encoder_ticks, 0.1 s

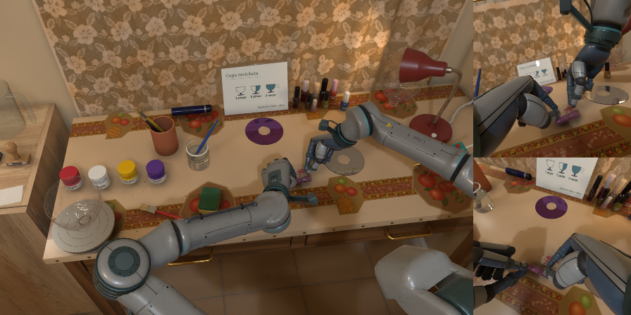R joints 113 25 70 74 102 73 -153, 595 18 798, -43 41 -80, 90 14 -41, 0, tips 16 41 121, 17 56 120, 6 36 85, -9 30 77, -18 32 68. L joints 128 55 54 129 16 56 -73, 564 66 808, 43 -44 -79, -90 -18 -39, 0, tips 16 -41 123, 18 -52 120, 6 -36 83, -8 -30 73, -18 -31 65. Torso joints 543. Camera -84 227 1654, 65 -1 -76, -4 -100 -2
3335,2336,2848,2893,3213,2877,310,0,16,41,121,17,56,120,6,36,85,-9,30,77,-18,32,68,3504,2671,2658,3520,2232,2684,1221,0,16,-41,123,18,-52,120,6,-36,83,-8,-30,73,-18,-31,65,543

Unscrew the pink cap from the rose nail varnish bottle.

3337,2337,2848,2897,3212,2875,313,0,15,42,120,17,56,120,6,34,81,-9,29,73,-17,31,65,3475,2629,2666,3507,2200,2710,1222,0,15,-48,121,18,-49,119,6,-34,80,-8,-30,72,-17,-31,66,543
